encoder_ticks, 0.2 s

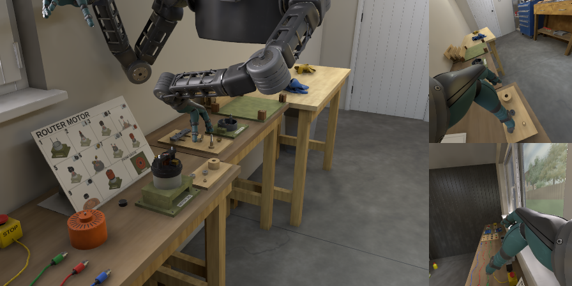R joints 7 27 28 142 49 -78 45, 475 -318 1425, 56 55 -62, 83 -40 39, 96, tips 15 -12 123, 21 106 124, 4 106 125, -13 107 122. L joints 58 0 -103 88 96 -89 -83, 201 -57 1017, 0 27 -96, 100 2 1, 95, tips 15 9 124, 23 -99 126, 6 -103 125, -10 -40 66. Torso joints 756. Base. Camera 1327 596 1548, -81 -43 -40, -47 88 -1
2123,2353,2370,3659,2602,1164,2555,96,15,-12,123,21,106,124,4,106,125,-13,107,122,2708,2050,875,3052,3137,1035,1106,95,15,9,124,23,-99,126,6,-103,125,-10,-40,66,756,0,0,2048

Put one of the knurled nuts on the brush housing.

2123,2353,2370,3659,2602,1164,2555,96,15,-12,123,21,106,124,4,106,125,-13,107,122,2698,2071,884,3057,3128,1066,1134,75,15,-3,124,23,-93,126,6,-91,125,-10,-40,66,756,0,0,2048
